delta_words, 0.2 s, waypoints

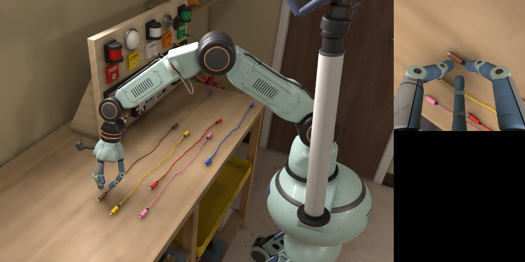R -257 829 918, -14 95 -28, 42 32 85, 22, tips 0 -19 146, 16 10 146, -17 10 146. Base. Camera 877, 2 56 83, 100 -4 0

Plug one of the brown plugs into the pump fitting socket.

R left 2 down 7 near 5 tipnear 1 close 1t500500500i500500499m500500500 B500500500
